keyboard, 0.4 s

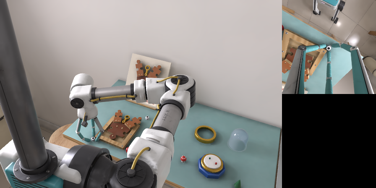R -226 839 754, 0 100 0, -88 0 47, 25, tips 0 -19 200, 16 9 200, -17 9 200. Camera 1671, -1 62 79, 100 1 0

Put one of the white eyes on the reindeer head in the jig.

> x24 thumb 0 8 0 index -7 -4 0 middle 7 -4 0
